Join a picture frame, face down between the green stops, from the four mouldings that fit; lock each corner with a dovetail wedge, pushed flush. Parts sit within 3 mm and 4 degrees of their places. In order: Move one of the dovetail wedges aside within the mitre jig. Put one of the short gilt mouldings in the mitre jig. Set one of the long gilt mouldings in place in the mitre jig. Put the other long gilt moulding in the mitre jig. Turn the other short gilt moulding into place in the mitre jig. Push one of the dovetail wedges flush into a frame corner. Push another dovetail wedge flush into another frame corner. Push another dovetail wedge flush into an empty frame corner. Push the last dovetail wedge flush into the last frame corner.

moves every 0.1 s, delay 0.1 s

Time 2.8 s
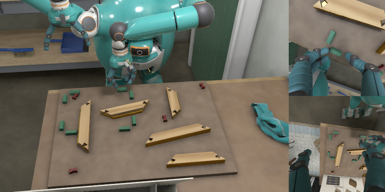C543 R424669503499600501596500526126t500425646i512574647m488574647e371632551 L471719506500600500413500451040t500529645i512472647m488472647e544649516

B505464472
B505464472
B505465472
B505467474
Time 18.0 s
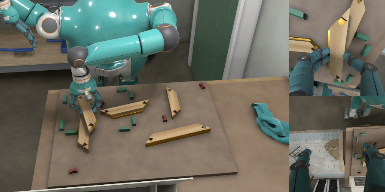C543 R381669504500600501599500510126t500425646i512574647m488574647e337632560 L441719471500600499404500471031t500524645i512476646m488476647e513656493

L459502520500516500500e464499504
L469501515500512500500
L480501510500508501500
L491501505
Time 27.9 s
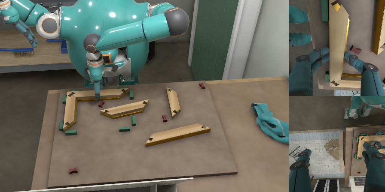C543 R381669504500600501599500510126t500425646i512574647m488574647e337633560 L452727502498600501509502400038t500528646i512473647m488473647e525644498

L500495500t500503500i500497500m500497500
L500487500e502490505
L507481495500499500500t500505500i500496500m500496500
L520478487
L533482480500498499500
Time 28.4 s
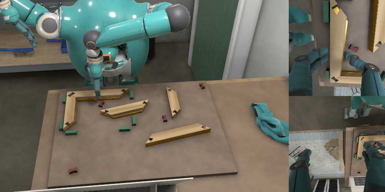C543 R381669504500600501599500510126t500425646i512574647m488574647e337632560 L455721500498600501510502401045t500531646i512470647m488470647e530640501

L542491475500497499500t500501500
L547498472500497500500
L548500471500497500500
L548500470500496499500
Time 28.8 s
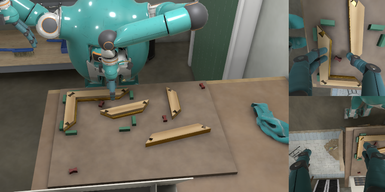C543 R381669504500600501599500510126t500425646i512574647m488574647e337632560 L473717489498600501514502401047t500533646i512469647m488468647e548643505

L547500470500496499500
L547499471499497499500e528505515
L547499472499497499500e524505514
L547499471500497499500e522506513
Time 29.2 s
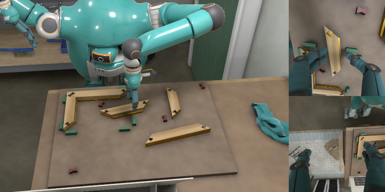C543 R381670504500600501599500510126t500425646i512574647m488574647e337632560 L493717476499600501519501402047t500533646i512469647m488468647e561646511

L547500471500497499500
L547500471499496500500
L547499471499496500500
L547499471500497499500
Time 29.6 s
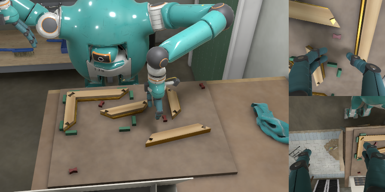C543 R381669504500600501599500510126t500425646i512574647m488574647e337632560 L514717464499600501524501403047t500533646i512469647m488468647e568650516

L545499472500497499500
L538500477
L527500483499498499500
L515500490
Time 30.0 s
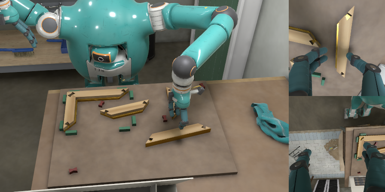C543 R381669504500600501599500510126t500425646i512574647m488574647e337632560 L532717453500600501528501404047t500533646i512469647m488468647e570653516

hold
hold
L500500500
hold
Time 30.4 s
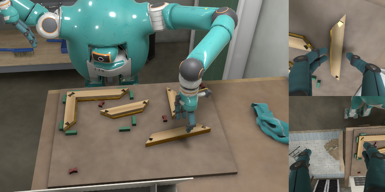C543 R381669504500600501599500510126t500425646i512574647m488574647e337632560 L534717451501600500528500404047t500533646i512469647m488468647e570653516

L498502499
L494506498
L489512497e494501494
L484519496e491503490
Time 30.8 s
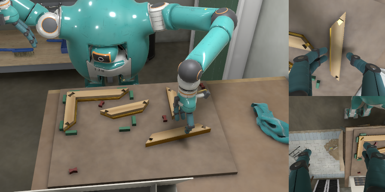C543 R381669504500600501599500510126t500425646i512574647m488574647e337632560 L532719450501600500528500404047t500533646i512469647m488468647e569654515

L486521496t500494500i500506500m500506500
L493518498
L499513500
Lt500494500i500506500m500506500
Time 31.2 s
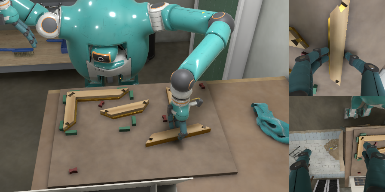C543 R381669504500600501599500510126t500425646i512574647m488574647e337632560 L528727449501600500528500404037t500528646i512474647m488474647e567656512

L500501500t500494500i500506500m500506500
Lt500494500i500506500m500506500
Lt500496499i500503499m500503499
Lt500492497i500506498m500506498
Lt500487495i500509497m500509497
Lt500487495m500510497
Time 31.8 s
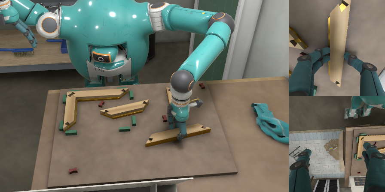C543 R381669504500600501599500510126t500425646i512574647m488574647e337632560 L528727449501600500528500404032t500525646i512476647m488476647e567656512

L500499500t500486496i500510497m500511497
L500493500i500511497
L499484500t500487496
L494472501
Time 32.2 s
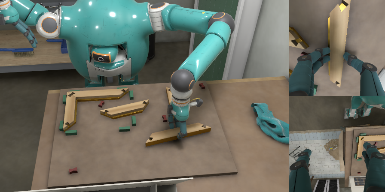C543 R381669504500600501599500510126t500425646i512574647m488574647e337632560 L528724449501600500528500404031t500524646i512476647m488476647e567655512

L485466502500501500500
L469477505500503500500
L456494507500504500500
L449503507500504500500e477496485
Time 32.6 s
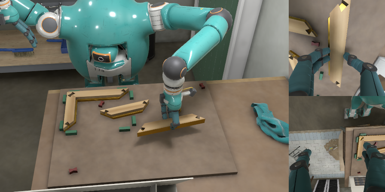C543 R381669504500600501599500510126t500425646i512574647m488574647e337632560 L516715451501600500525500403031t500524646i512476647m488476647e562651510

L449504507500504500500e472493484
L449504508501504500500
L449503508500504501500
L449505508500504501500
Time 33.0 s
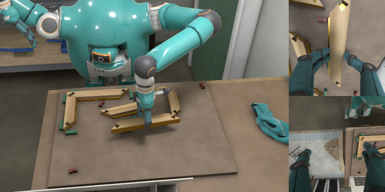C543 R381669504500600501599500510126t500425646i512574647m488574647e337632560 L494717455501600500519500402031t500524646i512476647m488476647e550649503

L449504507500504500500
L449504507500504500500
L449504508500504501500
L451504508500504501500
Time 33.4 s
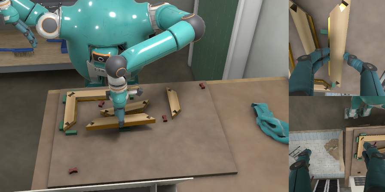C543 R381669504500600501599500510126t500425646i512574647m488574647e337632560 L474719457501600500514500401031t500524646i512476647m488476647e539650498

L455503507500503500500
L466502505500502500500
L478501503500502500500
L490501501
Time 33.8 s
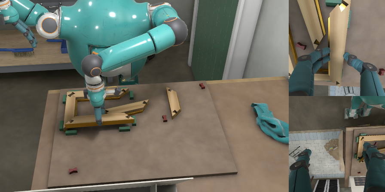C543 R381669504500600501599500510126t500425646i512574647m488574647e337632560 L456720460501600501510501400031t500524646i512476647m488476647e522651495

hold
L501500500500500501500
hold
L500500500
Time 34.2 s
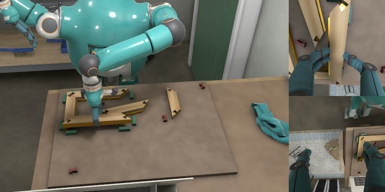C543 R381669504500600501599500510126t500425646i512574647m488574647e337632560 L456720460500600501509501400031t500524646i512476647m488476647e522652494

L500504500
L500508500501500500500
L500510500
L500509501
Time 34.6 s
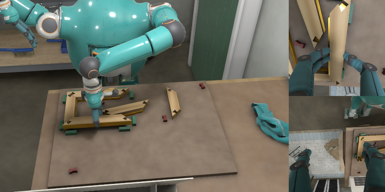C543 R381669504500600501599500510126t500425646i512574647m488574647e337632560 L456723460500600502509502400031t500524646i512476647m488476647e522653494

L500509502
L500508501e500501500
L500507500e499500500
L500505500
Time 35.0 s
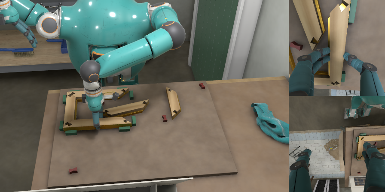C543 R381669504500600501599500510126t500425646i512574647m488574647e337632560 L456726461500600502509502400031t500524646i512476647m488476647e522654494

L500503500
L500501500
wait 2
Lt500493498i500505498m500506498
Lt500499500i500501500m500501500
Lt500502500i500498500m500498500
Lt500503500i500497500m500497500
Lt500503500i500497500m500497500
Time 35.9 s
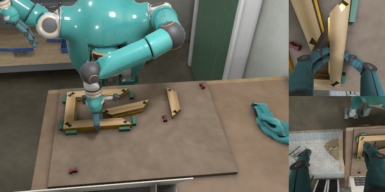C543 R381669504500600501599500510126t500425646i512574647m488574647e337632560 L456727461500600502509502400034t500526646i512475647m488475647e522654493

hold
Lt500501500i500499500
hold
L500496500t500503500i500497500m500497500
L500489500
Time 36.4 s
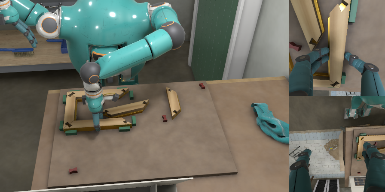C543 R381669504500600501599500510126t500425646i512574647m488574647e337632560 L456727461500600502509502400040t500529646i512472647m488472647e522654493

L505481504500499500500t500504500i500496500m500496500
L514476511500496500500
L526480520499493500500
L536491527499491500500
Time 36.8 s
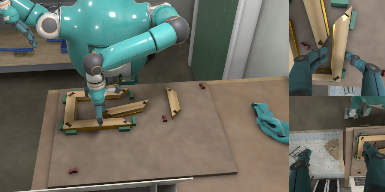C543 R381669504500600501599500510126t500425646i512574647m488574647e337632560 L462718465500600501515501401047t500532646i512469647m488469647e529648497

L540499530500490499500
L540501530500490499500
L533501526500492500500
L523501518501494500500e523493514
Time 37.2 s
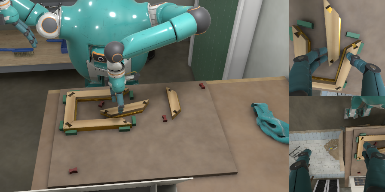C543 R381669504500600501599500510126t500425646i512574647m488574647e337632560 L478718478500600500528500404047t500532646i512468647m488468647e547644504

L512500510e511495508
L504500504
L501500501500499500500
hold
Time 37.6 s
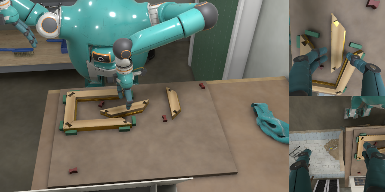C543 R381669504500600501599500510126t500425646i512574647m488574647e337632560 L481718480500600500531500405047t500532646i512468647m488468647e550643506

hold
L500509499
L500518499500500499500t500495500i500505500m500505500
L500522500i500506500m500506500
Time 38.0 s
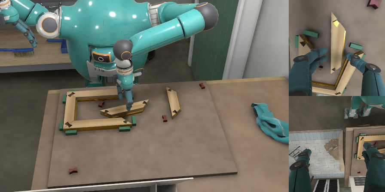C543 R381669504500600501599500510126t500425646i512574647m488574647e337632560 L481722480500600500532500405046t500532646i512469647m488469647e550645505

L500519500t500494500
L500512500t500494500i500506500m500506500
Lt500494500i500506500m500506500
Lt500494500i500506500m500506500
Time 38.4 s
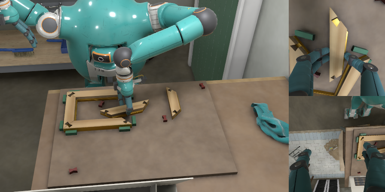C543 R381669504500600501599500510126t500425646i512574647m488574647e337632560 L481727480501600500532500405033t500526646i512476647m488475647e549647504

Lt500496499i500503499m500503499
Lt500492497i500506498m500506498
Lt500487495i500509496m500509496
L500499500i500510497m500510497
L500492500t500486496i500510497m500511497
L500483500500501500500t500487496
L500472501500506500500
